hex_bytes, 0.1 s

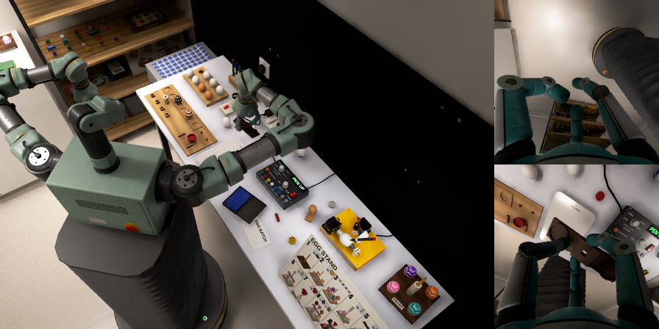R -17 1123 1008, -6 99 10, 55 12 -83, 32, tips 0 -20 145, 24 11 146, -23 10 146. L -602 1096 1038, 1 100 0, 98 -1 -19, 10, tips 0 0 147, 16 -10 109, -16 -10 108. Base. Camera 1362, 0 81 58, 100 0 0

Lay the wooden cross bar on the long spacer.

800800800800800800E11800800800800800800800800800800800800800800800EE4800800800800800800800800800703715800
